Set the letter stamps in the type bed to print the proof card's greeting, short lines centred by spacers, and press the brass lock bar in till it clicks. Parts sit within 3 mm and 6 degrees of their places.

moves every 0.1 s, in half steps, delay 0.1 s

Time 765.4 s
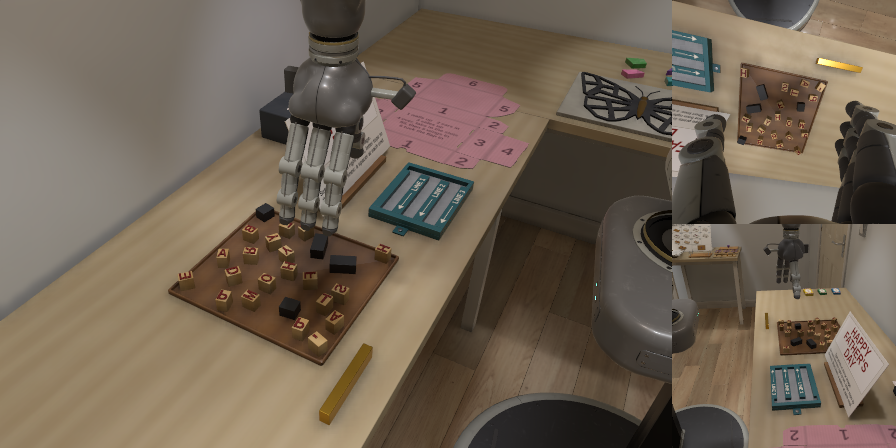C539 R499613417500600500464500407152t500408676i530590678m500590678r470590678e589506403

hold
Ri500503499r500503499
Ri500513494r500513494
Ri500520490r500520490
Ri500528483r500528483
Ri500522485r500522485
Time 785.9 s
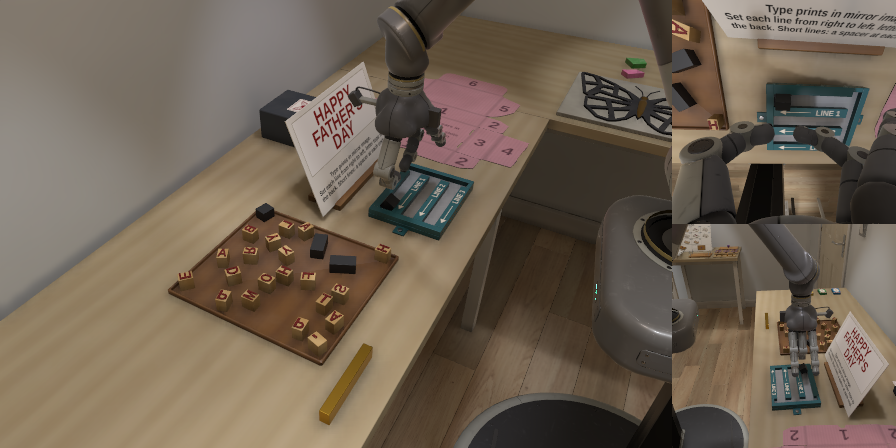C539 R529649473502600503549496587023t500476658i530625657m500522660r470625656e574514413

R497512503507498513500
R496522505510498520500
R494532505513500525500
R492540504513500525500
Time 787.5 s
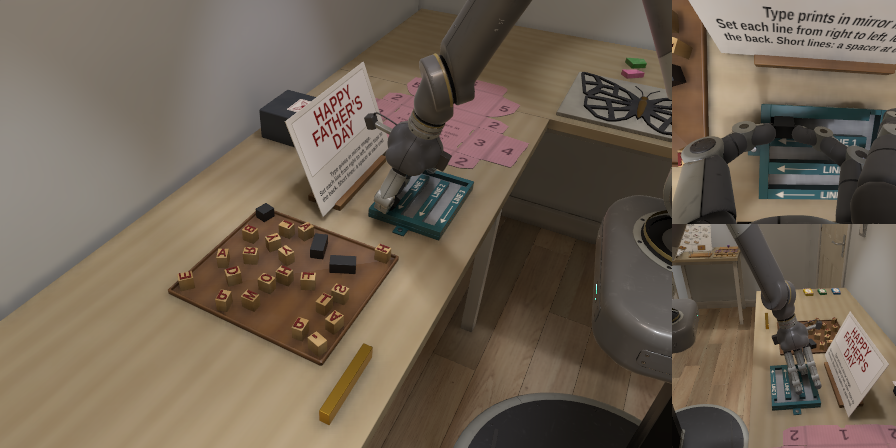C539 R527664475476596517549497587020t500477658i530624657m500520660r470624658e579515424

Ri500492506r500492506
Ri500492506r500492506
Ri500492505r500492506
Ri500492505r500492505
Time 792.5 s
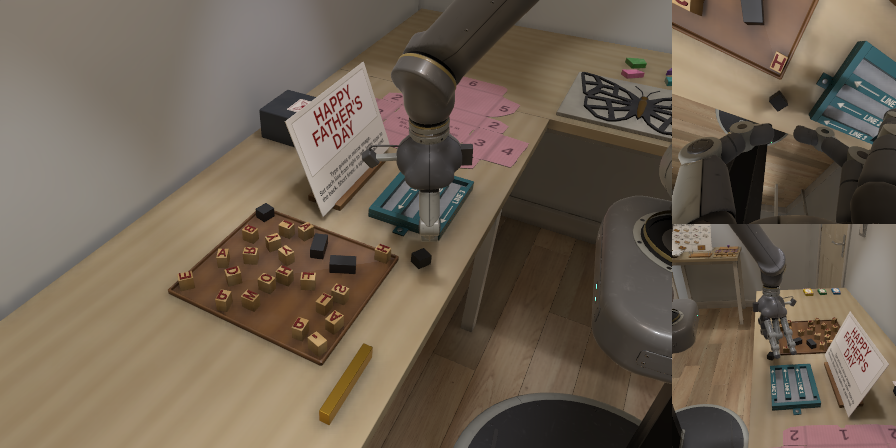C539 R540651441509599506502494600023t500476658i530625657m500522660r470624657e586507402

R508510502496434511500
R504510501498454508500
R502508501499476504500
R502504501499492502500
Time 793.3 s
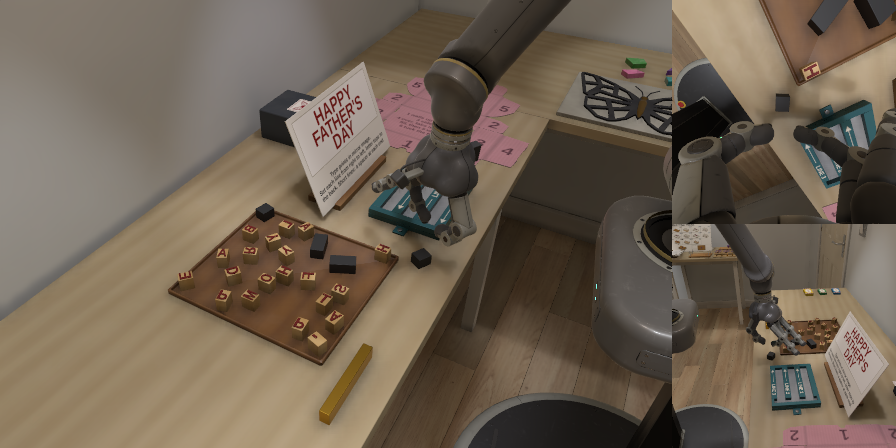C539 R541654441497600505449494586023t500476658i530625657m500522660r470624657e592506405

hold
R497510497
R491522495
R485536493
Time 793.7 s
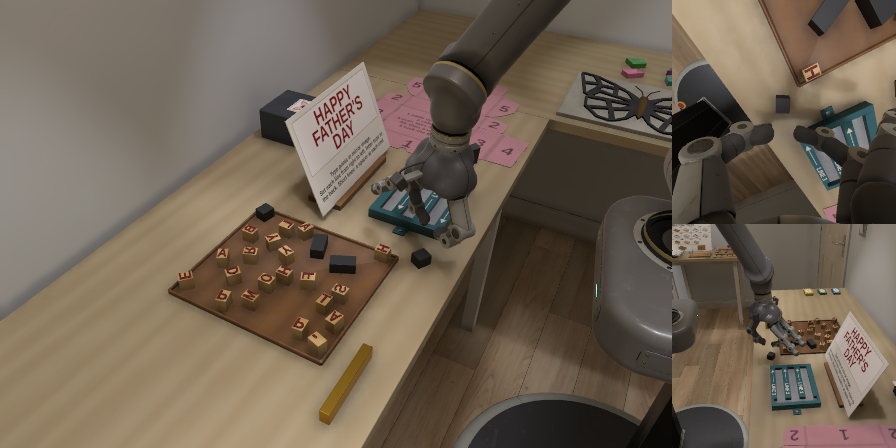C539 R540657440497600505449494586023t500476658i530625657m500522660r470624657e589507406

R483544493
R489546494
R494540498500500500500
R496524499
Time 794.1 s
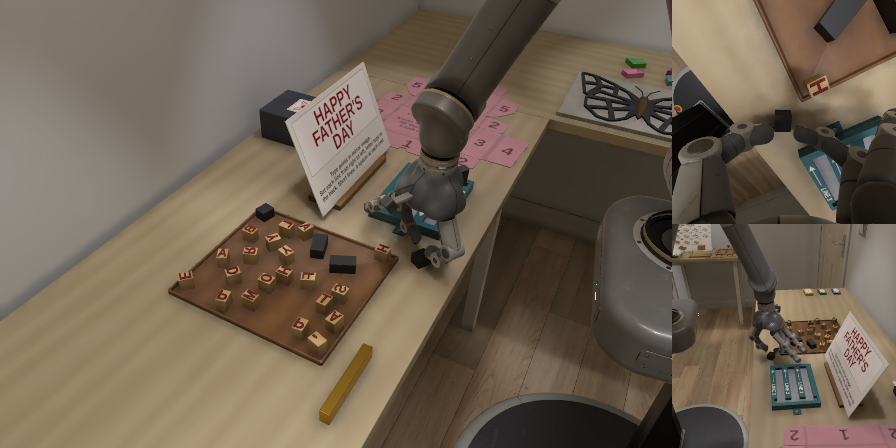C539 R538666439497600505449494586023t500476658i530625657m500522660r470624657e581510408

R496512499t500504500m500495500
R501504498t500505500
R502502501m500495500
Rt500501500m500498500
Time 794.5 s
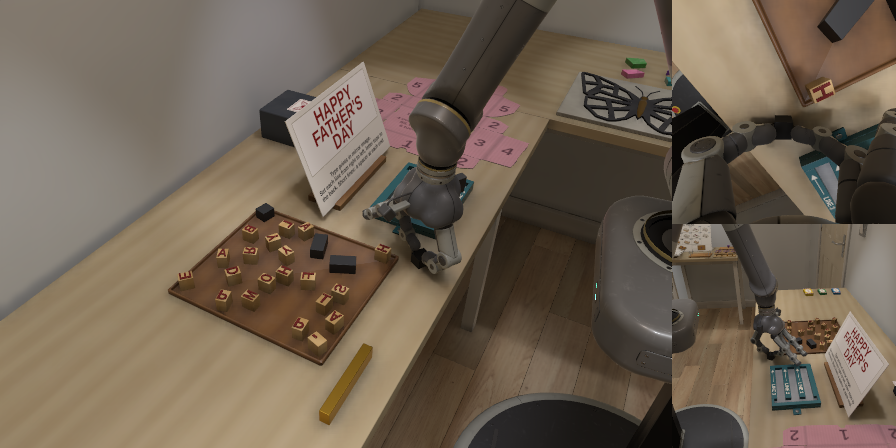C539 R537668439497600505449494586017t500478658i530625657m500519661r470624657e577512409

R502500501t500500499i500499501m500496498r500498501
Rt500501499i500495504m500495498r500494505
Rt500502499i500493506r500493506
Ri500493506r500492506
Ri500492506r500492506
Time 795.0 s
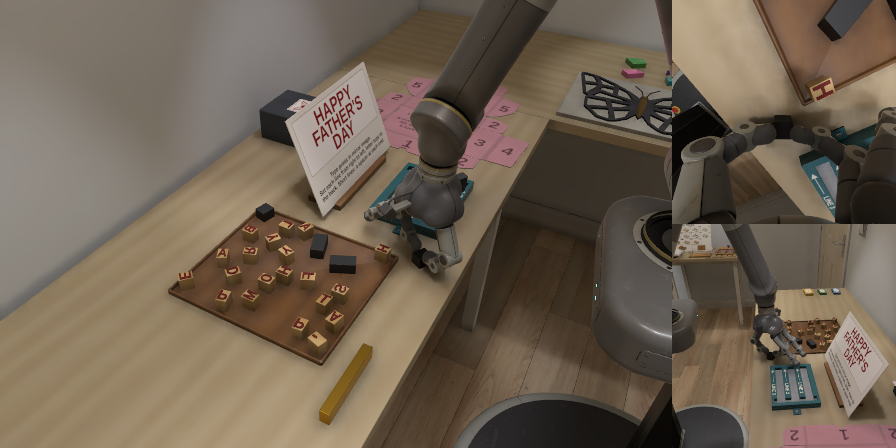C539 R538668439497600505449494586016t500478658i530619662m500518660r470619662e577512409

R500498500i500495504r500492506
R500482500r500492505
R500464500i500497502
R500442500i500499501r500496503
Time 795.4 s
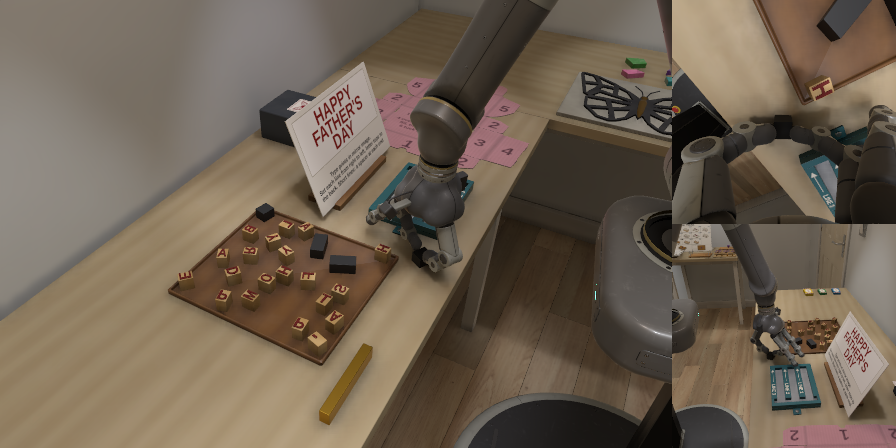C539 R538667439497600505449494586016t500478658i530614666m500518660r470611668e579511408

R499430502500504500500t500503498r500498502
R498438508500518500500i500499500r500498501
R495456517502534501500i500501499r500499500
R489478528504554499500i500501499
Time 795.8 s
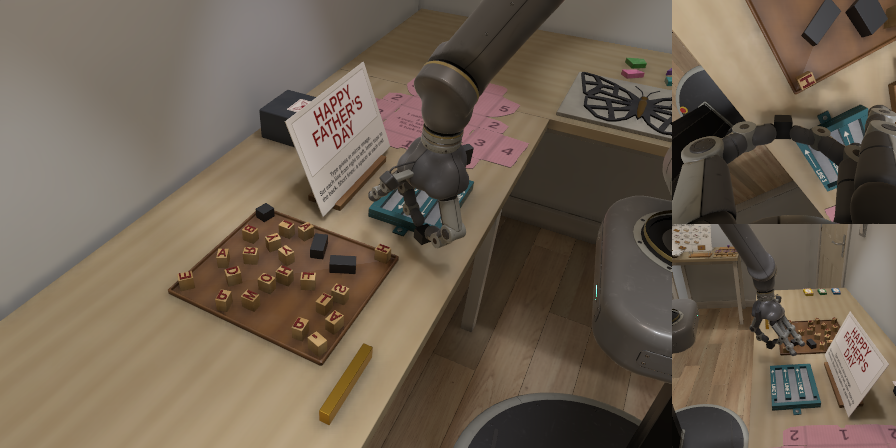C539 R537653440497600506455493589016t500478658i530612667m500518660r470606671e591506404

R487492534504572499500i500497502r500499500
R486500538506584500500
R485502541506586500500
R485502541507588498500
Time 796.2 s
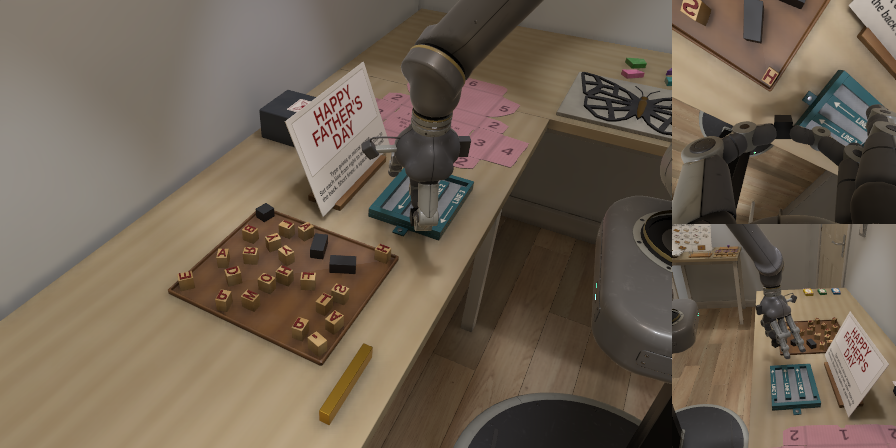C539 R535650448502599510513490599016t500478658i530610669m500518661r470604671e585508402

R486500544508588496500
R484500543508586496500
R484500543506586495500
R486500544504586495500
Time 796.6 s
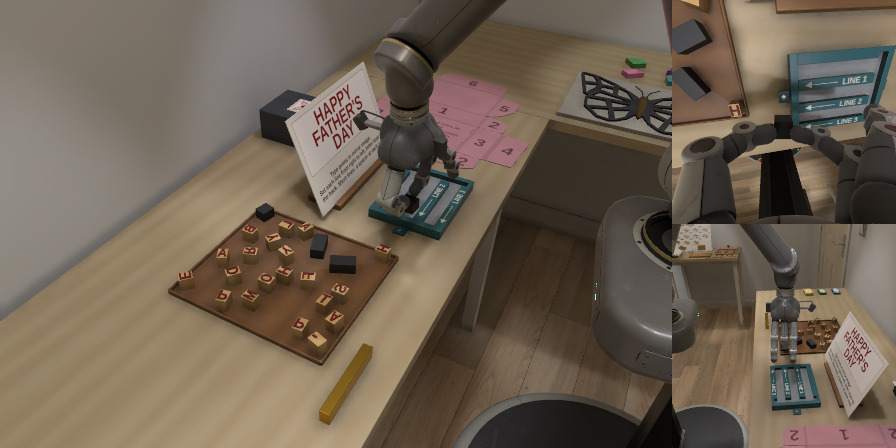C539 R532650457510599511566485574016t500478658i530609669m500518661r470604671e575512401

R486502544504586495500
R486506544504586495500
R486510544502586494500
R486516544500584494500
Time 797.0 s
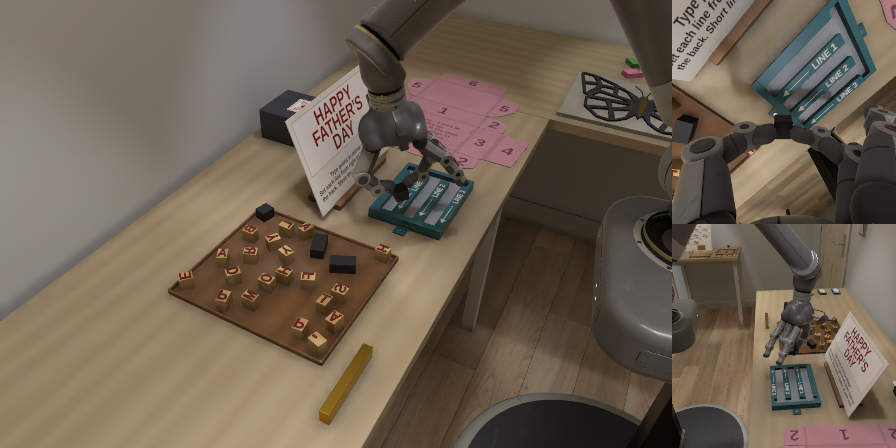C539 R528651467520598502598479508016t500478658i530609669m500518661r470604671e557523404

R487522540499578496500
R492526533499560496500
R495524522499540497500
R496518511500522500500
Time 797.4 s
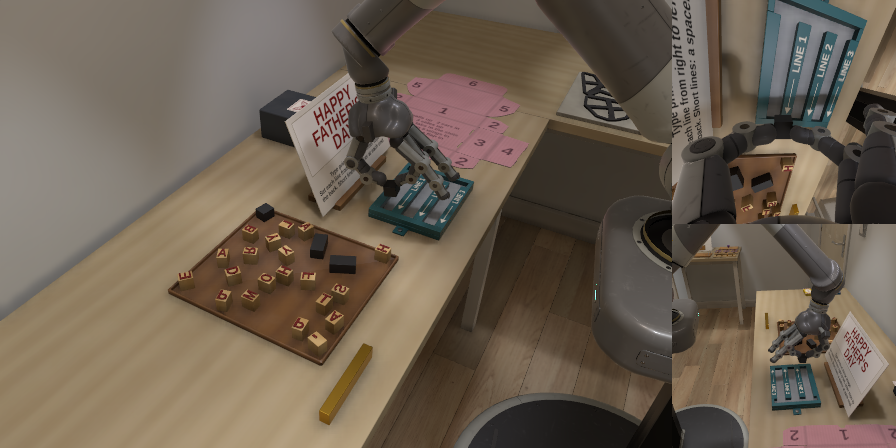C539 R526656475523597489587475458016t500478658i530609669m500518661r470604671e547534410

R499512504
R500506500
hold
hold
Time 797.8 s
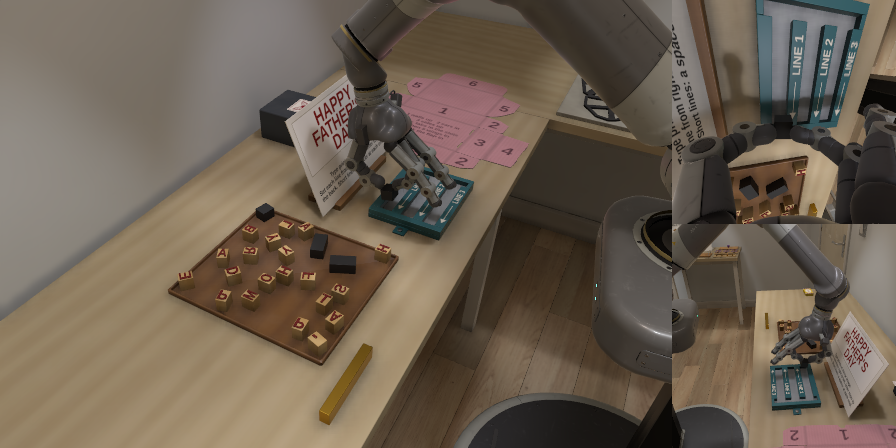C539 R526658476522597488584475452016t500478658i530609669m500518661r470604671e546535411

hold
hold
R501506503498500499500
R503514503
R501518503
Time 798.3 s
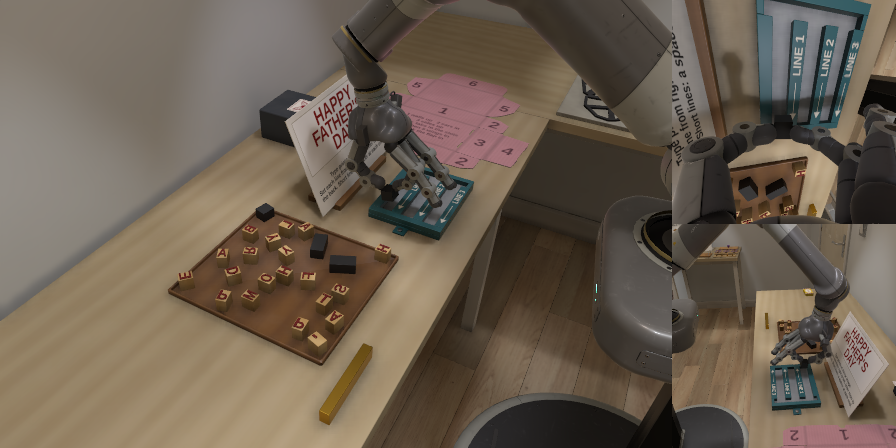C539 R526660476522597487584475453016t500478658i530609669m500518661r470604671e546536412

R500516500
R500510500
R500508500
R499504502
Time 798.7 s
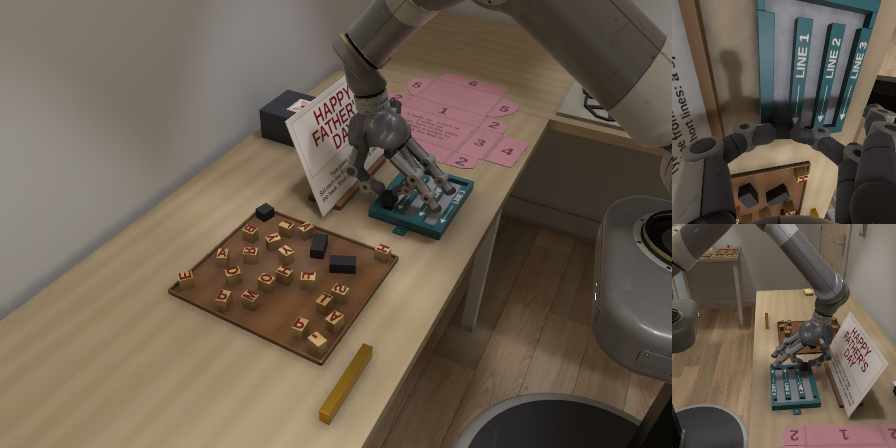C539 R526662476522597487584475453016t500478658i530609669m500518661r470604671e545538413

R497502501501500503500
R500500500505500506500
R503500499505500510500
R503504497507500513500
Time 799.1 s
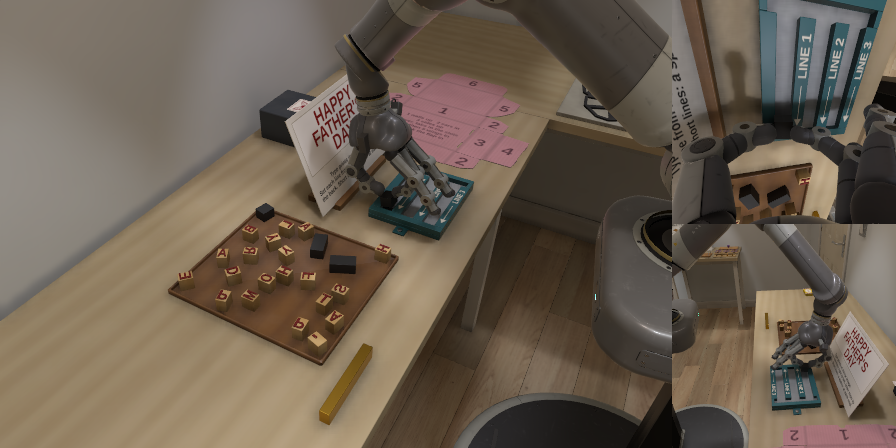C539 R526663476518598490585479452016t500478658i530609669m500518661r470604671e546536412

R503506497507500513500
R501506496507500511500
R501508496507500511500
R502506494505500510500
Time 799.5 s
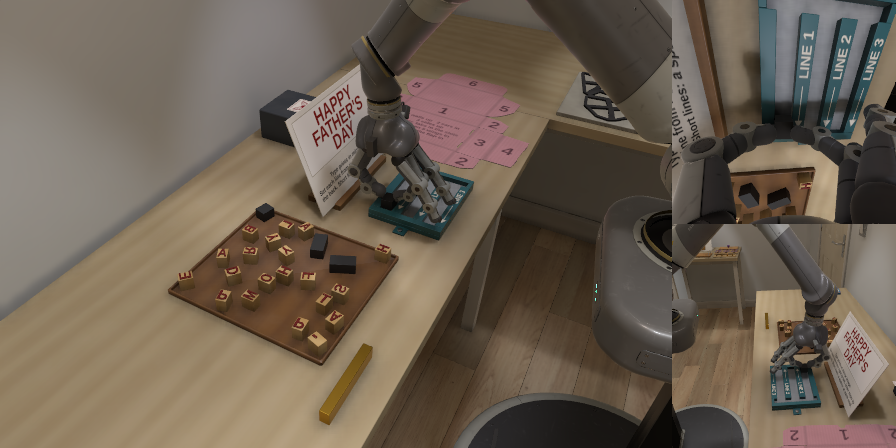C539 R526664476509599495587490451016t500479657i530609669m500518661r470604671e550532410

R502504494504500508500
R501504498503500505500
R499502497
hold
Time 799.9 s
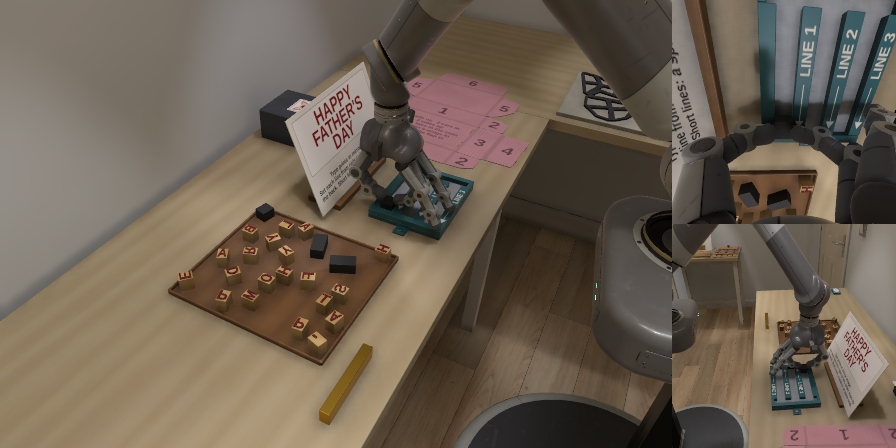C539 R526665475505600497587494451016t500479657i530609669m500518661r470604671e551530410

hold
hold
Rt500501500m500497499
R502498501t500501500m500499500
Rt500498500m500502500
